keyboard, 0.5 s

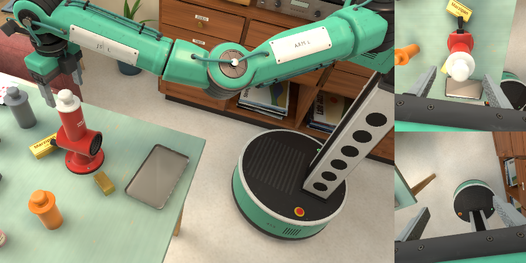R 126 397 1014, 0 100 0, 46 0 89, 110. L -259 541 540, -1 100 0, 46 1 89, 80. Camera 832, 8 77 63, 99 -11 0

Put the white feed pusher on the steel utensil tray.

L> a1 f19 w1
